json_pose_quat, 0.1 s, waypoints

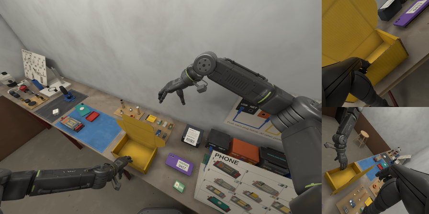R 509 -56 1179, 0 0 -100, 17 99 0, 81, tips 13 -10 103, 18 89 104, 3 90 105, -11 90 102, -24 88 86. L 354 191 810, 0 0 -100, -89 46 0, 81, tips 13 10 103, 18 -89 104, 3 -90 105, -11 -90 102, -24 -88 86. Base. Camera 134 -1 1541, 69 -1 -72, -2 -100 0
{"right": {"position": [0.509, -0.056, 1.179], "rotation": [0.001, 0.085, 0.996, 0.000], "gripper": 0.081, "thumb": [0.013, -0.010, 0.103], "index": [0.018, 0.089, 0.104], "middle": [0.003, 0.090, 0.105], "ring": [-0.011, 0.090, 0.102], "little": [-0.024, 0.088, 0.086]}, "left": {"position": [0.354, 0.191, 0.810], "rotation": [0.001, 0.518, -0.855, -0.001], "gripper": 0.081, "thumb": [0.013, 0.010, 0.103], "index": [0.018, -0.089, 0.104], "middle": [0.003, -0.090, 0.105], "ring": [-0.011, -0.090, 0.102], "little": [-0.024, -0.088, 0.086]}, "base": [0.000, 0.000, 0.000]}

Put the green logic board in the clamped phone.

{"right": {"position": [0.509, -0.057, 1.178], "rotation": [-0.003, 0.090, 0.996, 0.002]}, "left": {"position": [0.348, 0.195, 0.809], "rotation": [0.001, 0.522, -0.853, -0.001]}}
